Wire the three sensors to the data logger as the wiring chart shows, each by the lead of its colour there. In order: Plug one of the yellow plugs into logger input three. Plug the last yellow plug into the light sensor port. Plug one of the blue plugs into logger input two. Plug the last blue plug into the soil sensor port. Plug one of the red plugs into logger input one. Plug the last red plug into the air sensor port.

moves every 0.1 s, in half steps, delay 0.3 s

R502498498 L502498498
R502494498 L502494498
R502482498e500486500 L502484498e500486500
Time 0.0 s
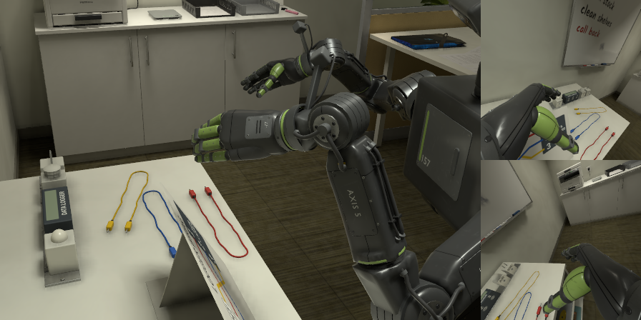C526 R506615588423556470470509595096t515488623i521606624m504606625r487607622l472604602e598629619 L495590452483565574598516509096t515512623i521394624m504394625r487393622l472396602e559631396

R502468498e502470500 L502470498e502472500
R502456498e502458500 L502456498e502460500
R502448498e498454500 L502448498e498452500
R502442498e494450503 L502442498e496446501
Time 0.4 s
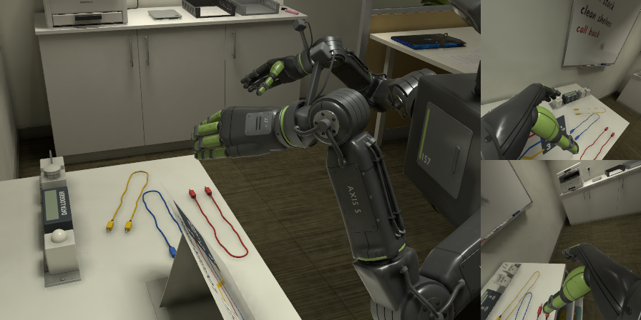C526 R506612588423556470470509595096t515488623i521606624m504606625r487607622l472604602e598625619 L495587452483565574598516509096t515512623i521394624m504394625r487393622l472396602e559627396

R502448498e498454502 L504450498e498452500
R502452498e500456500 L504454498e500456500
R504452498e500456500 L502452498e500456500
R504454498e502456500 L502454498e500458500
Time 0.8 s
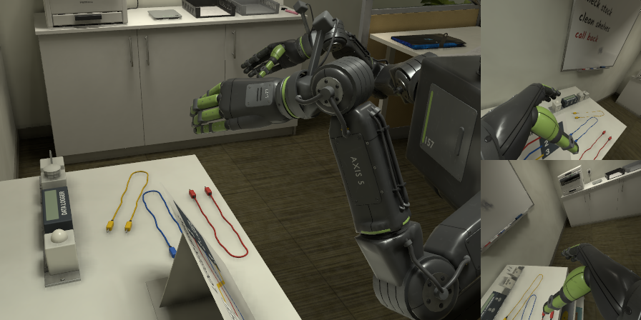C526 R506601588423556470470509595096t515488623i521606624m504606625r487607622l472604602e597615619 L495576452483565574598516509096t515512623i521394624m504394625r487393622l472396602e558616396

R502456498e502458500 L504458498e500460500
R502456500e502460500 L504458498e502460500
R504454499e500458500 L504456498e500458500
R504456498e500460500 L504458498e500460500
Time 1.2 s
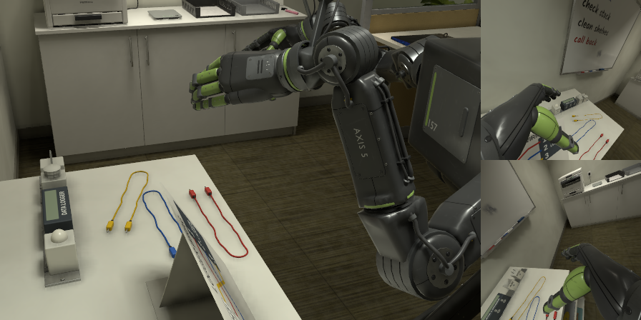C526 R506591588423556470470509595096t515488623i521606624m504606625r487607622l472604602e597605619 L495566452483565574598516509096t515512623i521394624m504394625r487393622l472396602e558607397

R504464498e504464499 L504464498e504466499
R504478498e508474497 L504478498e506478499
hold
hold
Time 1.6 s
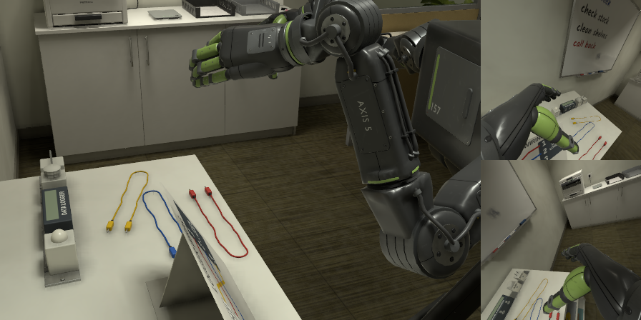C526 R506582588423556470470509595096t515488623i521606624m504606625r487607622l472604602e598597619 L495558452483565574598516509096t515512623i521394624m504394625r487393622l472396602e559598396

L502498500
hold
R502494498
B500499502
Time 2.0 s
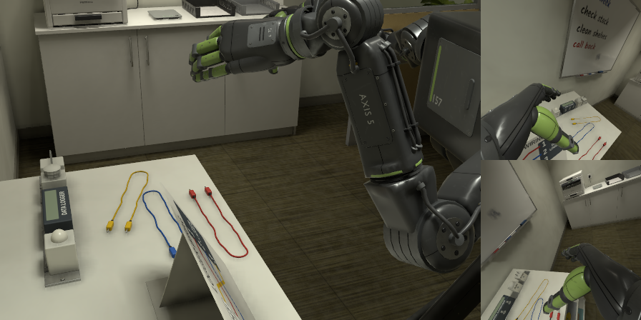C526 R506582588423556470470509595096t515488623i521606624m504606625r487607622l472604602e599596619 L495557452483565574598516509096t515512623i521394624m504394625r487393622l472396602e559597396

L504496498 B500497508
B501494519
B501491531
B501487542
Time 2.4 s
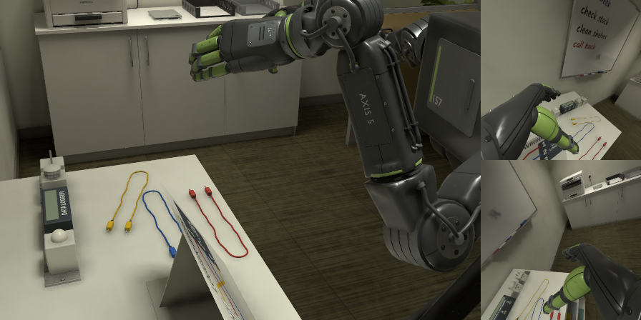C526 R505582587423556470469509595096t515488623i521606624m504606625r487607622l472604602e597595619 L495557451482565574598516510096t515512623i521394624m504394625r487393622l472396602e560597396

B502484552
B502482560
B502480566
B503478572
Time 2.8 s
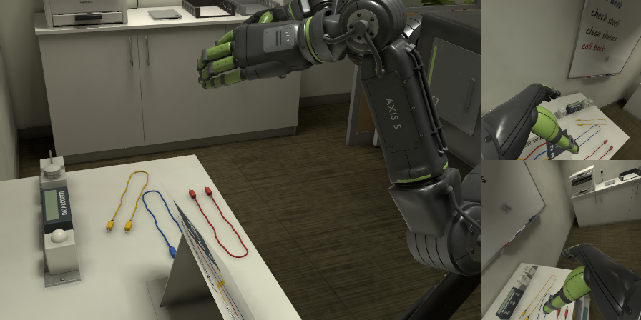C526 R493582578427556461458509590096t515488623i521606624m504606625r487607622l472604602e580595621 L499557441473565571596516521096t515512623i521394624m504394625r487393622l472396602e570597395

B504477576
B504476579
B503476578
B503477577
